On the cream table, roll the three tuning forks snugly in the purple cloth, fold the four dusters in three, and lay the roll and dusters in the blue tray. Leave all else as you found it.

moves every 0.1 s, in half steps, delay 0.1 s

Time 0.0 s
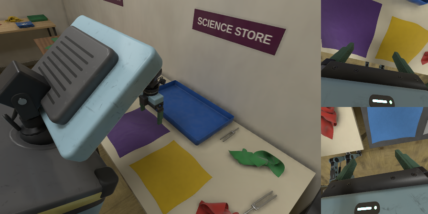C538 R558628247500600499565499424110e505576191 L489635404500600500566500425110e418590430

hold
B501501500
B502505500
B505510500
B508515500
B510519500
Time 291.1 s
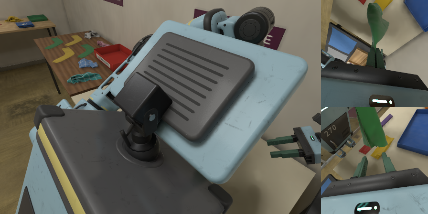C538 R591619346414547521523499597041e602603267 L560580352518598491546500589002e491559394

hold
hold
hold
hold
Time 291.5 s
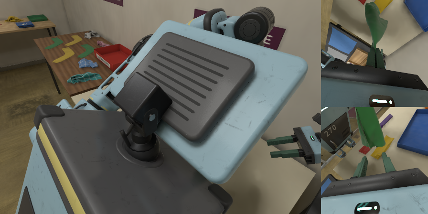C538 R591619346414547521523499597041e602603267 L560580352518598491546500589002e491559394

hold
hold
hold
hold
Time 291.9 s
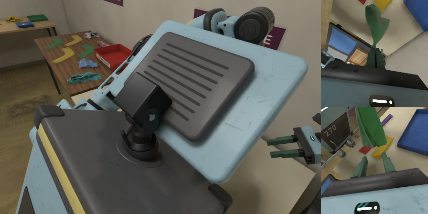C538 R591619346414547521523499597041e602603267 L560580352518598491546500589002e491559394

hold
hold
hold
hold
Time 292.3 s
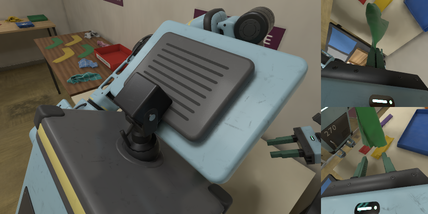C538 R591619346414547521523499597041e602603267 L560580352518598491546500589002e491559394

hold
hold
hold
hold
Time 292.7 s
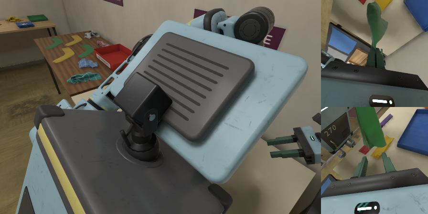C538 R591619346414547521523499597041e602603267 L560580352518598491546500589002e491559394

hold
hold
hold
hold
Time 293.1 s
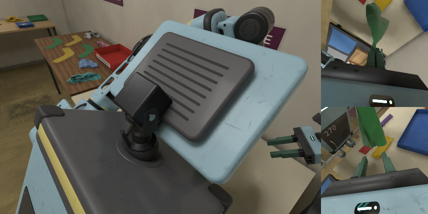C538 R591619346414547521523499597041e602603267 L560580352518598491546500589002e491559394

hold
hold
hold
hold
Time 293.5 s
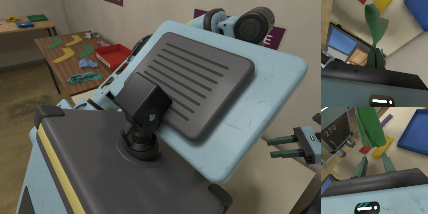C538 R591619346414547521523499597041e602603267 L560580352518598491546500589002e491559394

hold
hold
hold
hold
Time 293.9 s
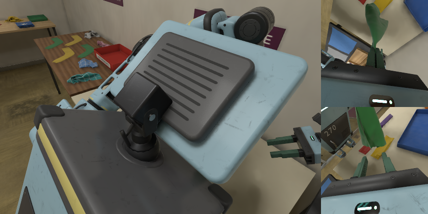C538 R591619346414547521523499597041e602603267 L560580352518598491546500589002e491559394

hold
hold
hold
hold
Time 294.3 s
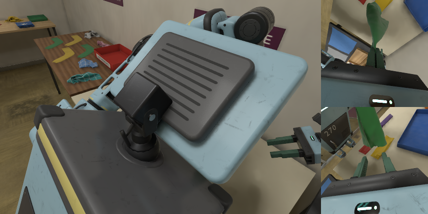C538 R591619346414547521523499597041e602603267 L560580352518598491546500589002e491559394

hold
hold
hold
hold
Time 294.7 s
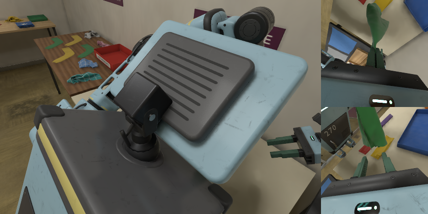C538 R591619346414547521523499597041e602603267 L560580352518598491546500589002e491559394

hold
hold
hold
hold
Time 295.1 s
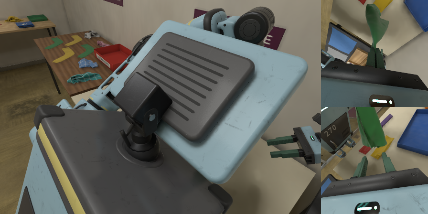C538 R591619346414547521523499597041e602603267 L560580352518598491546500589002e491559394

hold
hold
hold
hold
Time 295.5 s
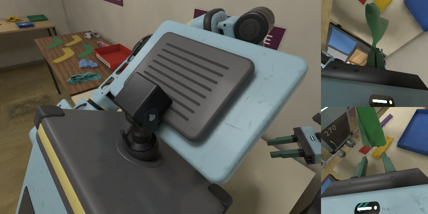C538 R591619346414547521523499597041e602603267 L560580352518598491546500589002e491559394

hold
R485508501499496503500
R470514501500494504497
R460518501500494506500
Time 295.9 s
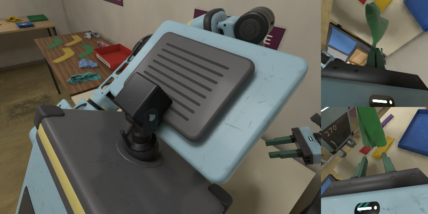C538 R588621346413546519521500598038e602604267 L560580352518598491546500589002e491559394

R457520499501494508500
R455522500501494508500e501514491
R454522503500494506500
R456518504
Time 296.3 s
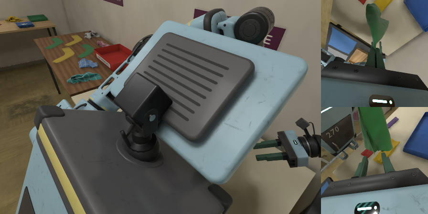C538 R578625346410541515517501599038e602608266 L560580352518598491546500589002e491559394

R458518503501498502497
R461518504
R462518506e497528497
R466516507e497524497
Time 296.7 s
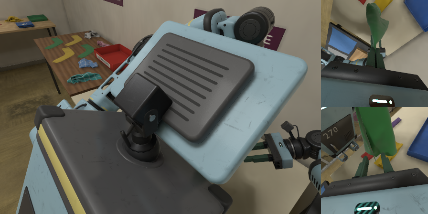C538 R569629347410541514516500599035e602612265 L560580352518598491546500589002e491559394

R474512504e497516499
R485506501
hold
hold
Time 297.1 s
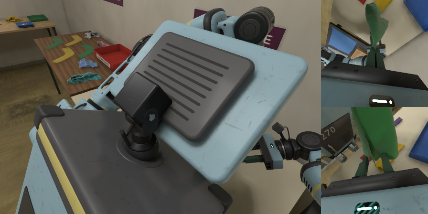C538 R566631348410541514516500599035e601614265 L560580352518598491546500589002e491559394

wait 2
R500500500500500500494
hold
R500500500500500500494
hold
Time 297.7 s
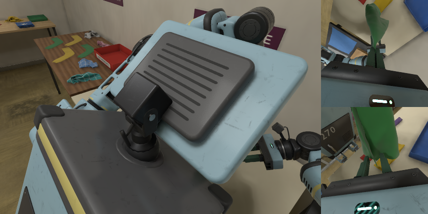C538 R566631348410541514516500599023e601614265 L560580352518598491546500589002e491559394

R500500500500500500494
hold
R500500500500500500494
hold
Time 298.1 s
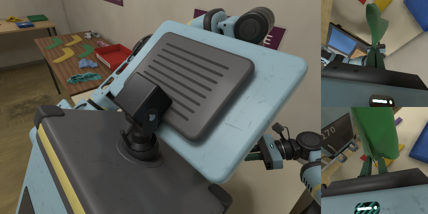C538 R566631348410541514516500599011e601614265 L560580352518598491546500589002e491559394

R500500500500500500496
hold
R500500500500500500497
hold
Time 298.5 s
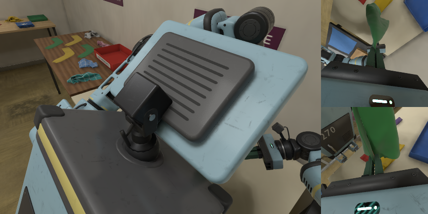C538 R566631348410541514516500599002e601614265 L560580352518598491546500589002e491559394

hold
hold
hold
R500500500500500500504
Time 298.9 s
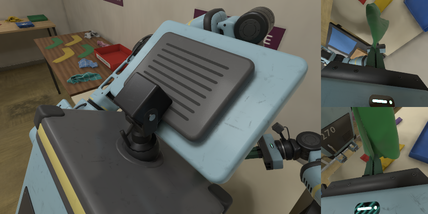C538 R566631348410541514516500599002e601614265 L560580352518598491546500589002e491559394

hold
hold
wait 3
R506498500499502496500 L500500506500492500500
R513496499497504493500 L502500512498484501500
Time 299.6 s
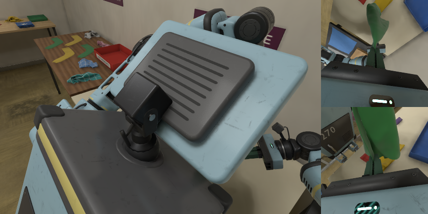C538 R567631348411542515517501599002e601614265 L560580353519598491542500591002e490559394

R518494497495506491500 L502500516498476501500
R520494497494508490500 L503502518499472503500
R523492498493508488500 L503500520499468503500e491490499
R523490500492508486500 L506500521497466503500e491490499
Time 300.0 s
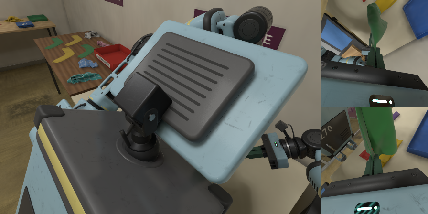C538 R570629347414549517521503598002e602610263 L560580356519598493525502597002e489558394

R523490498492508486500 L505498524496466501500e494492500
R523492498493510488500 L505500524496466501500e496496501
R523494498491510488500 L507502523499466503500e496496500
R523490500493508488500 L506502521499466503500
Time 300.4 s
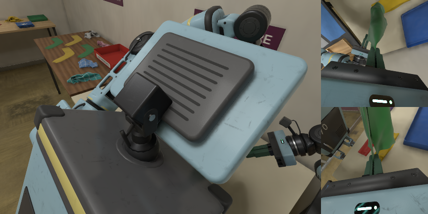C538 R575627347421558519528507596002e603606262 L562580361518598496500504600002e488557394

R525490499492508486500 L505504519496466501500
R525490497492508486500 L504506522496464501500
R523490498491510486500 L507506523497464503500
R523488500492510486500 L507506523499464503500
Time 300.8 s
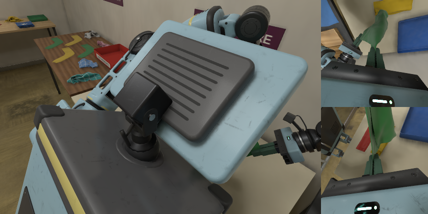C538 R580625347428567521535509593002e603601262 L563581366517598498473506596002e488557395

R523488500492508486500 L506508521499466503500e499496496
R523488500493508488500 L506508521496466501500e497496499
R522490500493508488500 L508510521496464501500e501498497
R522490500492510486500 L508512521496464501500
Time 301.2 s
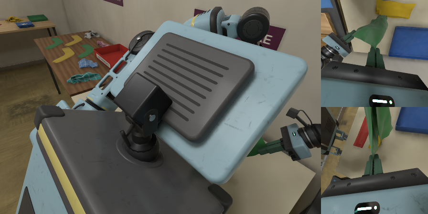C538 R585623346437574521542510590002e603597262 L564583370516599501449508586002e488556394

R522490500491510486500 L507512519499466503500
R522490500491508486500 L508512521499466503500
R520490501493508488500e497474503 L507514519497466503500
R520490501492508486500 L508514521496464501500
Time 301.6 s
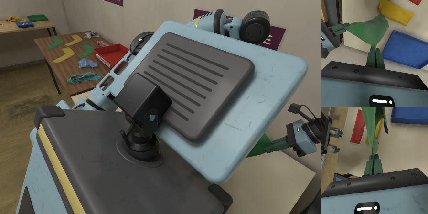C538 R590620346447582520550511586002e602592263 L566586375513599503426508567002e489557394

R522490500492510486500 L507514519496464501500
R522490500492510486500 L507516519497466503500
R522492500493508488500 L510516520499466503500e506502493
R520492503493508488500 L510516520498466501500e507500495
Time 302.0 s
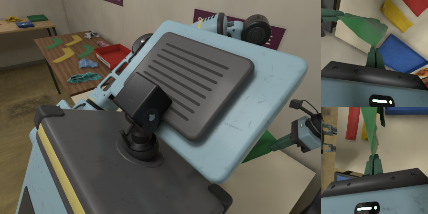C538 R594619347455588518555511583002e601588264 L568589379511599504413508549002e490558393

R520492503492510486500 L509516518496464501500e506506498
R520490503492510486500 L509520518496464501500e512508498
R520492503491508486500 L509522518497466503500e509508496
R520492503491508486500 L511520517499466503500
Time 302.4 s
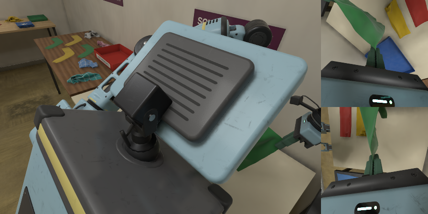C538 R599617347465593516562510578002e600584266 L570593383508600504403507524002e492560393

R519492504492508486500 L511520517498464501500
R519492504492510486500 L511522517496464501500
R519492504492510486500 L511524517496464501500
R519492504493508488500 L510524515497466503500
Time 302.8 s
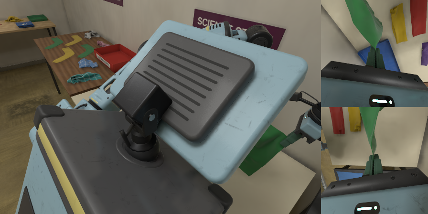C538 R603615348476596512568508573002e598580269 L572598386505600503400506497002e495563392

R517494504493508488500 L510522515499466503500
R517492506493508488500 L512522515498466501500
R516492507492508486500 L513524512496466501500e514512491
R516492507492508486500 L513524512496466501500e515510488
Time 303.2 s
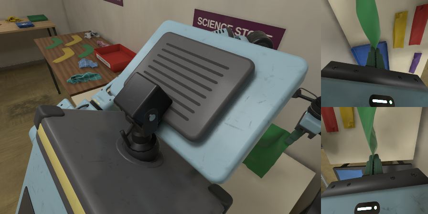C538 R606613349486599508572505569002e597577272 L574603389503600502404503472002e498566391

R516494507492510486500 L513524512499466503500
R516492507493510488500 L511526513499468503500
R516494507493508488500 L511524513496470501500
R513494506494506490500 L511522513496472501500
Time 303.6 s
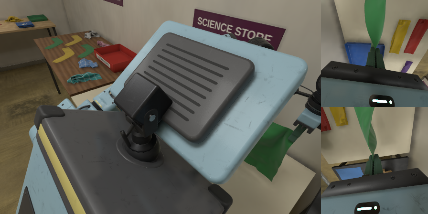C538 R610612350496600503577502564002e595575276 L577609392501600501413501450002e501569388

R508494505495506491500 L509518507498476501500
R508496503497504493500 L506514504500482500500
R505498502499502496500
L501502502
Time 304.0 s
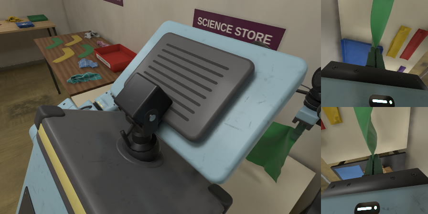C538 R612611351501600500579499561002e593573279 L578611393500600500421500439002e503571388

hold
hold
hold
hold
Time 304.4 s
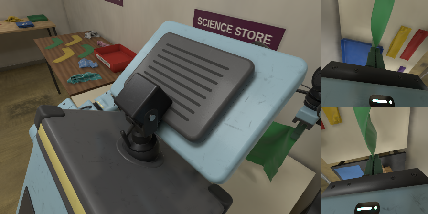C538 R612611351500600500579500561002e593573279 L578612393500600500421500439002e503571388

hold
hold
hold
hold
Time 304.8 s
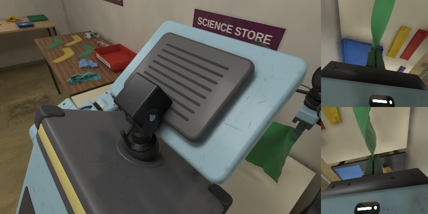C538 R612611351500600500579500561002e593573279 L578612393500600500421500439002e503571388

hold
hold
hold
hold
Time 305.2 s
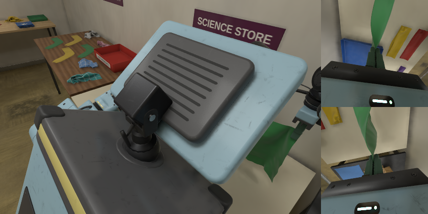C538 R612611351500600500579500561002e593573279 L578612393500600500421500439002e503571388

hold
hold
hold
hold
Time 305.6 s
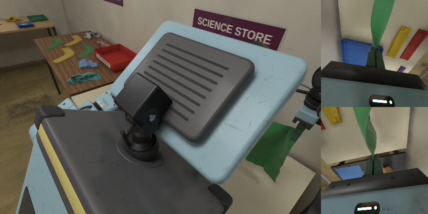C538 R612611351500600500579500561002e593573279 L578612393500600500421500439002e503571388

hold
hold
hold
hold
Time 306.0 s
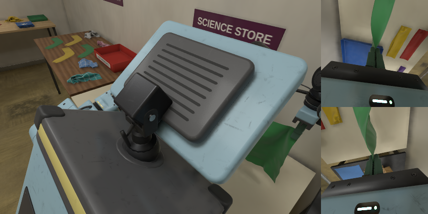C538 R612611351500600500579500561002e593573279 L578612393500600500421500439002e503571388

hold
hold
hold
R501500497 L499500503
L497500503
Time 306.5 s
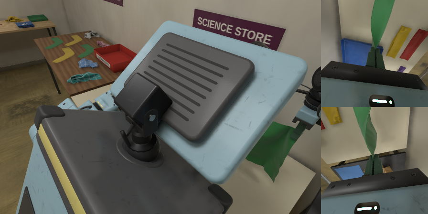C538 R612611351500600500579500561002e593573279 L578612393500600500421500439002e503571388

R503500497 L498500505
R504500494e500492494 L498498505
R504500494 L496500506
R502500495 L495500504
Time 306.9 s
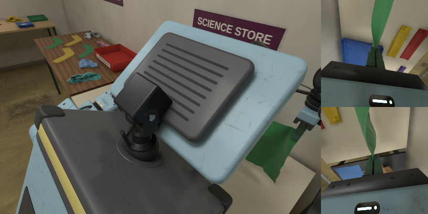C538 R612611350500600500579500561002e593572278 L578611395500600500421500439002e502571389

R503502497 L497500503
R505500496 L497500503
R504500494 L498500505
R504500494 L496500506
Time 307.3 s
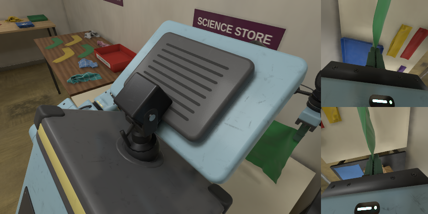C538 R613611349500600500579500561002e594573277 L577612395500600500421500439002e501571390

R503500497 L495500504
R503500497 L495500504
R504500494 L498500505
R504500494 L498500505
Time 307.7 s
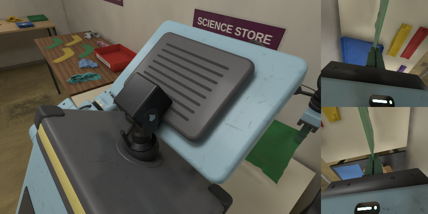C538 R614611349500600500579500561002e594573276 L576611396500600500421500439002e500571391

R499500503 L499500498
R497500503
hold
hold
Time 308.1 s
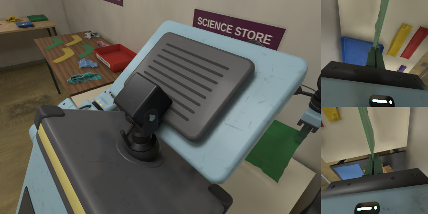C538 R613611349500600500579500561002e594573276 L576611396500600500421500439002e500571391

hold
hold
hold
hold
hold
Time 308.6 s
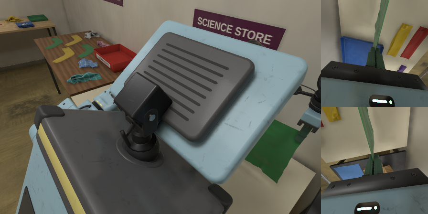C538 R613611349500600500579500561002e594573276 L576611396500600500421500439002e500571391

hold
hold
hold
R500512500 L503504501499498503500
R500524500 L504508500
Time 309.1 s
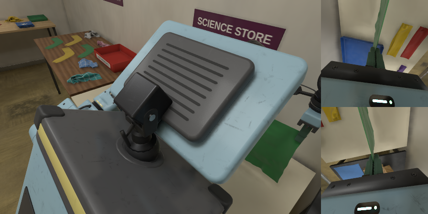C538 R613611349500600500579500561002e594573276 L576611396500600500421500439002e501571390

R502534499 L504514499
R500538500 L502516499
R495538498 L497522497
R492538495 L492526495
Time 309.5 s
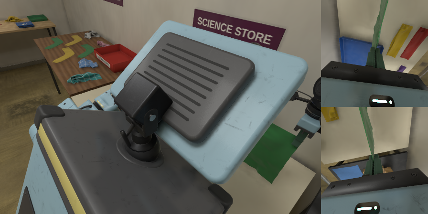C538 R613619348500600500579500561002e596577275 L577615396499600500421499439002e501573391

R482534487501500502500 L482528487
R472530478e510504470 L472530478
R467524474 L466526472
R463518471 L463520471
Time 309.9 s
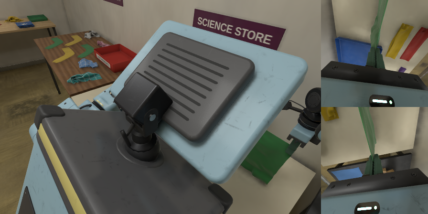C538 R608626344500600500579500561002e598579269 L571621392500600500421500439002e495573399

R464518473 L464516473
R467518474 L467516474e474492521
R469520475 L469520475e479494517
R472520477 L471522479e480498516
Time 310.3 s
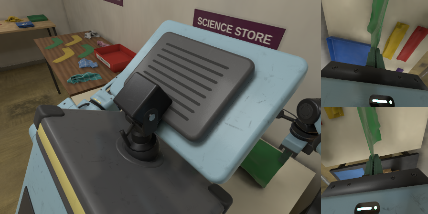C538 R602630339500600500579500561002e600580262 L565625387500600500421500439002e489571404

R475522480 L473522480e484500515
R478522481 L476522481e486504514
R482518486 L481520484e489504511
R486516491 L486516491e494502507
